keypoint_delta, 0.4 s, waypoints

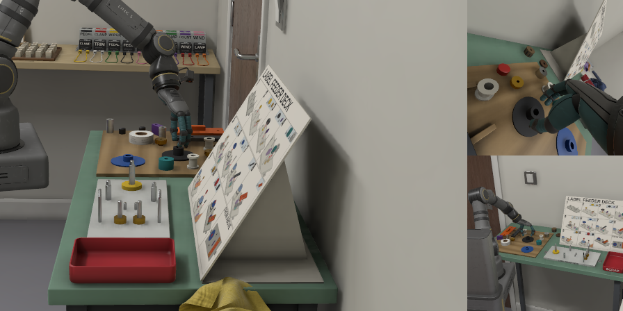R -101 492 1704, 0 100 0, 43 0 -90, 39, tips 13 14 105, 20 65 106, 5 65 105. Base. Camera 541, 1 29 96, 100 -5 0

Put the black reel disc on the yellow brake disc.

R500516500506500488494500512t500507500i500492500m500493500 B500500500
